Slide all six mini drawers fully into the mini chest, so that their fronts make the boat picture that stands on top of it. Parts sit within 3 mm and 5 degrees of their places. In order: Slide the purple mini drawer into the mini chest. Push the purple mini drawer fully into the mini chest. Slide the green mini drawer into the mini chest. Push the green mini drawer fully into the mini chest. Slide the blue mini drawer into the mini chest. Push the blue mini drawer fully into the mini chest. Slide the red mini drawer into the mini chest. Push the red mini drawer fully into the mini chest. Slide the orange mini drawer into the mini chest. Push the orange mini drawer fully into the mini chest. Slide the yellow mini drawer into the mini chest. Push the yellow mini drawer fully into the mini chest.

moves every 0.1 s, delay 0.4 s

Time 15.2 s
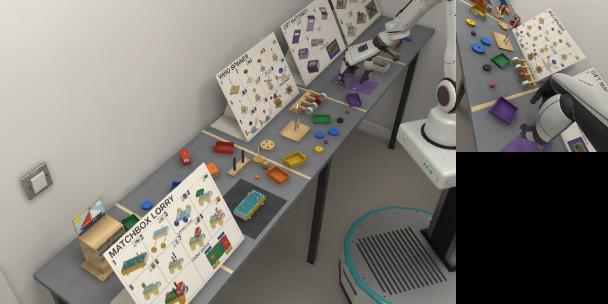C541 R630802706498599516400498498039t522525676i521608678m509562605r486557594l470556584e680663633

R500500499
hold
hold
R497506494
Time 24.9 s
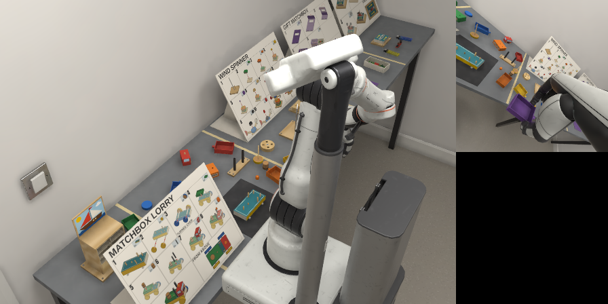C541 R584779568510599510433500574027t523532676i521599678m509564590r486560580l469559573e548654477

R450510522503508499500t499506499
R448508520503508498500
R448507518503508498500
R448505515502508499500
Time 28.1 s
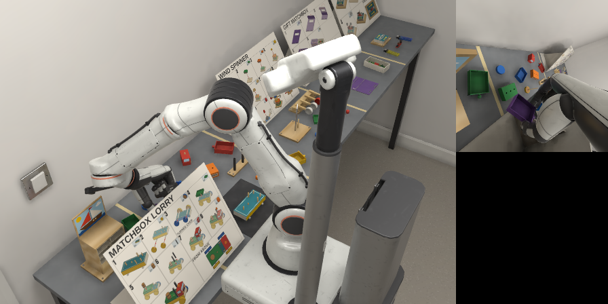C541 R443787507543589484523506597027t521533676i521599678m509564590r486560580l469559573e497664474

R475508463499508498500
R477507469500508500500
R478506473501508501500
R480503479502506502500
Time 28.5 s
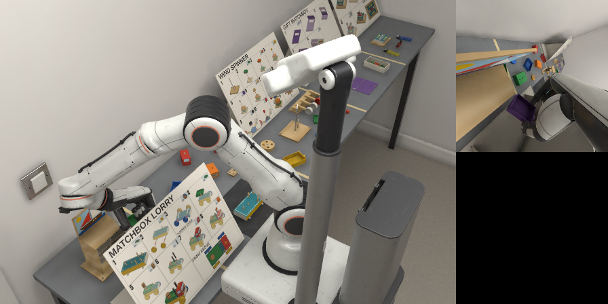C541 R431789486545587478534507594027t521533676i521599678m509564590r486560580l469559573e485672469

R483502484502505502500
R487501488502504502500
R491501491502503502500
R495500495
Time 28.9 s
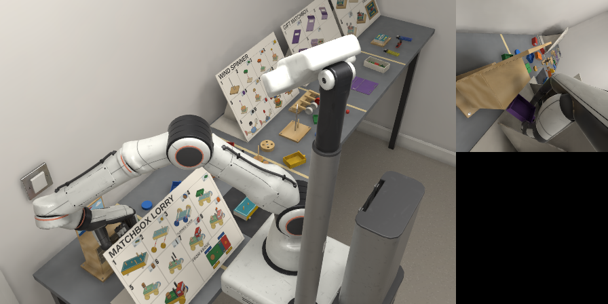C541 R422792472543587475545503589027t521533676i521599678m509564590r486560580l469559573e474681463

R498499498500501501500
hold
R501499500
hold
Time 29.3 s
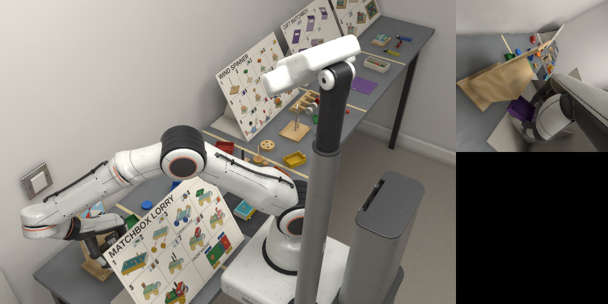C541 R416793466540589477549501587027t521533676i521599678m509564590r486560580l469559573e470686460

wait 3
R502499501
R503499501
R503498501
hold
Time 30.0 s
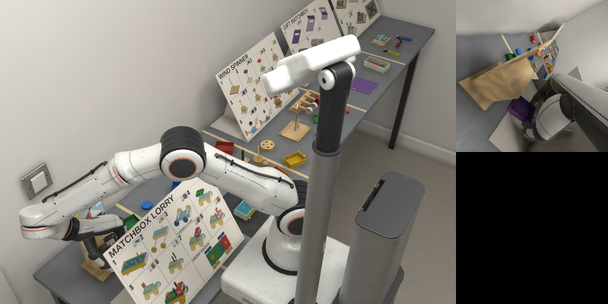C541 R416793466539589476550501587027t521533676i521599678m509564590r486560580l469559573e470686460

hold
hold
R502500503502501504500
R502501506505501508500
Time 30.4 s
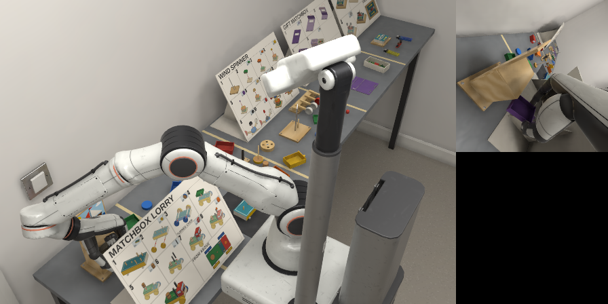C541 R416792466539589476550501587027t521533676i521599678m509564590r486560580l469559573e470686460

R502500506505500509500
R501499506505500508500
R501499504
hold
hold
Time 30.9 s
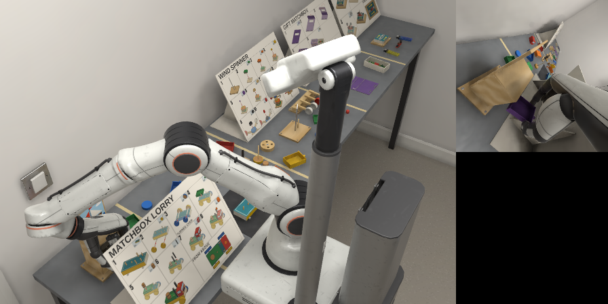C541 R416793468532592480550501586027t521533676i521599678m509564590r486560580l469559573e473683460

hold
R499499502501499501500
R497499503
R499497504
R501496504501500501500
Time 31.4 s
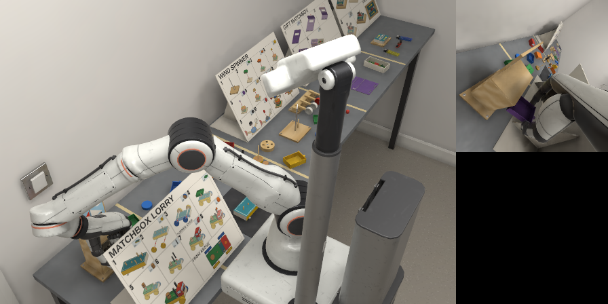C541 R415793469527595483551501586027t521533676i521599678m509564590r486560580l469559573e475680460

R501499503502502504500
R499503500504503507500
R498504500506504509500
R497504500506505510500
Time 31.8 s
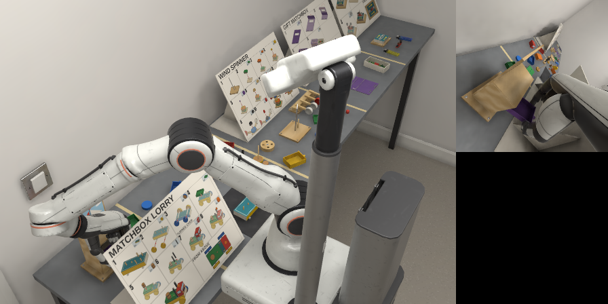C541 R414793471527595484550501587027t521533676i521599678m509564590r486560580l469559573e475681460

R498503500504504507500
hold
hold
hold
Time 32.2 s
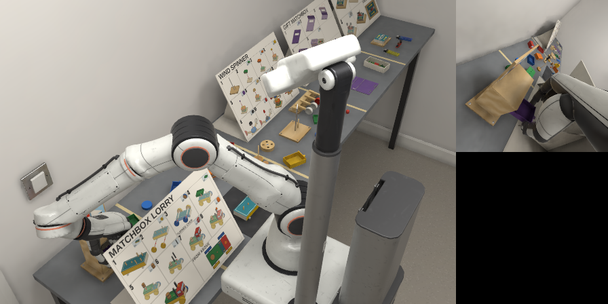C541 R412795471515598489554501584027t521533676i521599678m509564590r486560580l469559573e477678459

R498499503502501502500t500503500i500497500
R494500505504502505500t500501500i500500501
R493500505505502507500t500499500i500501500
R494499504506501508500t500498500i500501500
R496499504504500506500t500498500i500502499
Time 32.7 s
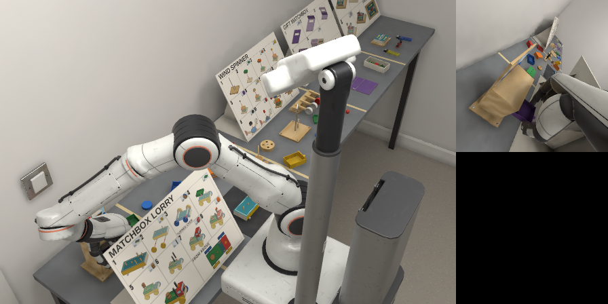C541 R411795471511599491556501583027t521533676i521599678m509564590r486560580l469559573e478678459

R499499502501500501500t500497500i500503500
R503499499496500494500t500493500i500508500m500499506r500499502l500499502
R508500494493500489500t500495500m500499508r500496505l501496505
R511501489492499487500m500500508r500498509l501497507
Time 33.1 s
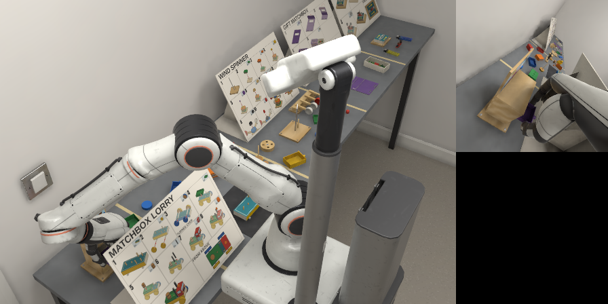C541 R407796474500600499558501582030t521531676i521601678m509564590r486560580l469559573e479677458

R511502484491499488500m499500508r500500506l501499504
R503503480491500489500m499499507r500499505l501500503
R495504478492501490500r500500503l501500502
R491503481497500497500r500500503l500500502
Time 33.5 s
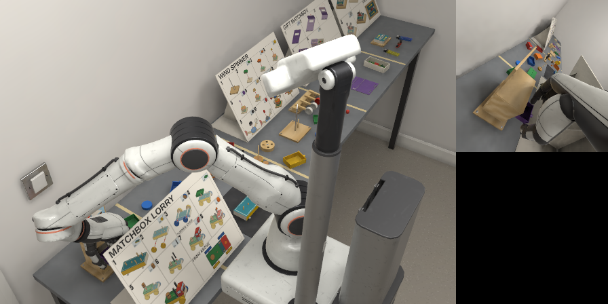C541 R410796472511599493558500582039t521525676i521608678m509562597r486557584l469556576e477679459

R492501488503500504500m500500501r500500503l500500503
R492497497506500509500
R491497505507500511500l501500502
R490497508508500512500l501500502
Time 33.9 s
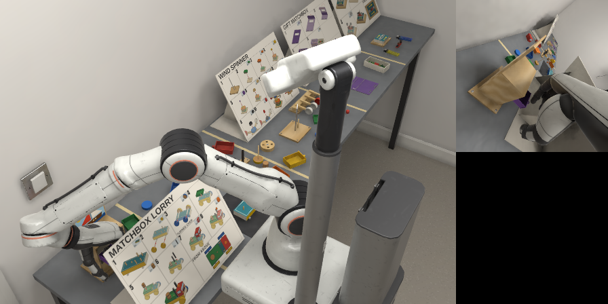C541 R410797463526595482558499582039t521525676i521609678m508561604r486557591l470555581e470686458

R491497508508500512500
R494497506508500511500
R496497504508500511500
R498498502507500510500
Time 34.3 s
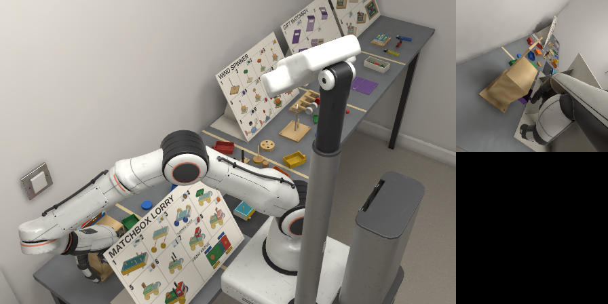C541 R405797463514599491557499582039t521525676i521609678m508561605r486557593l470555584e471685455

R499498502506500508500
hold
R500499501
hold
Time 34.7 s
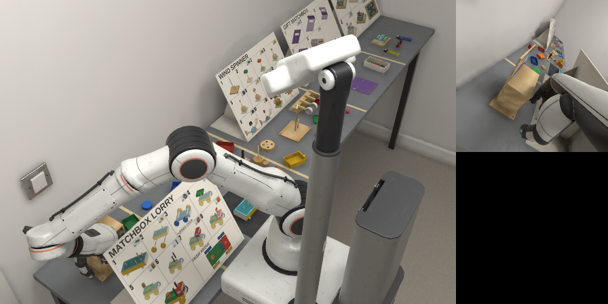C541 R401797465497600502557500582039t521525676i521609678m508561605r486557593l470555585e475681454

Ri501499499
R502499502t500498500i501501499
R507499507499500498500t500492500i501507499m500500501
R515500514498501495500t500489500i501514500
R525503520497501491500
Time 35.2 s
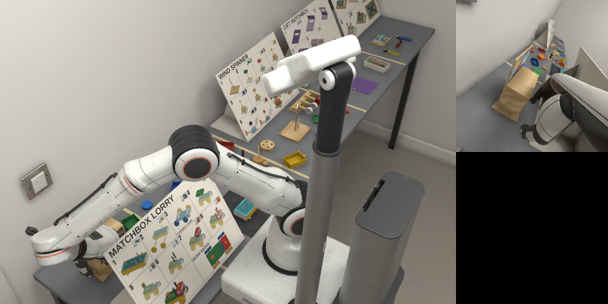C541 R401797466491599506558500582039t521525676i521609678m508561605r486557593l470555585e477680452

R532506524497499489500i500505501
R532505527496495488500i500499500
R531504528496490488500
R525502528497486490500
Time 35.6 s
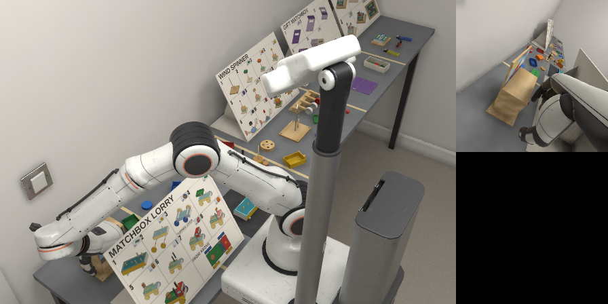C541 R405797470497600505559498581052t521516677i522619677m508561606r486557593l470555585e478679454

R519500527498485493500
R514498526499483494500
R510497527500482495500
R508496526500482496500
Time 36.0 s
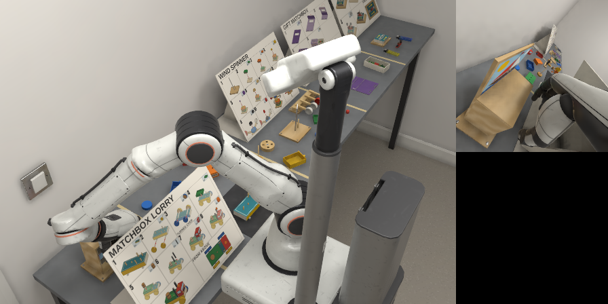C541 R419800482514599500549494587056t521513676i522620678m508561606r486557593l470555585e480676460

R507496525499483496500
R506496525499482497500
R504497526500482497500
R503497526500482497500
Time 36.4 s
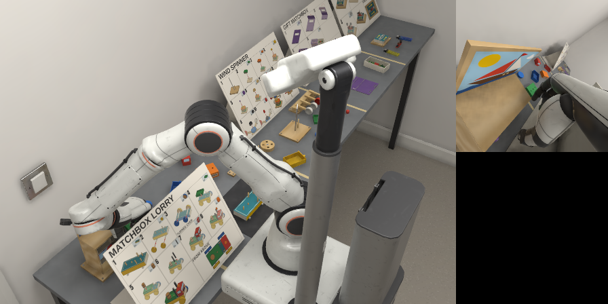C541 R424799494522598502524493597056t521513676i522620678m508561606r486557593l470555585e485671464

R503498526500482497500
R502499526500482498500
R500499526501482498500
R500500526501483497500
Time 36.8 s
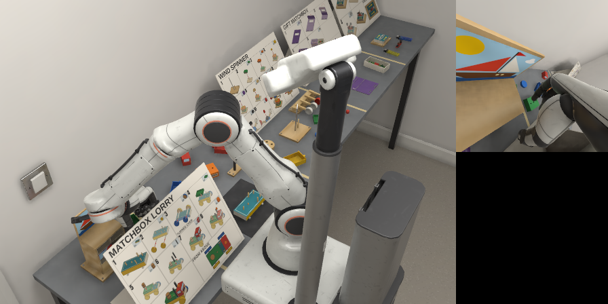C541 R426798505527596506497494600056t521513676i522620678m508561606r486557593l470555585e491667467

R500500523500484498500
R500500522500485498500
R501501520501486498500
R501502516501488499500
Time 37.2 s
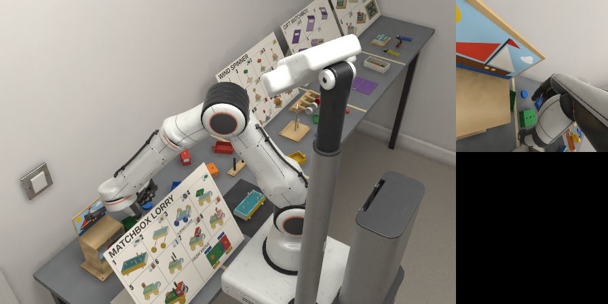C541 R426798517529595513470496595056t521513676i522620678m508561606r486557593l470555585e495665471

R501502513500490499500
R502501510500492499500
R502501508501493500500
R502501506501494500500
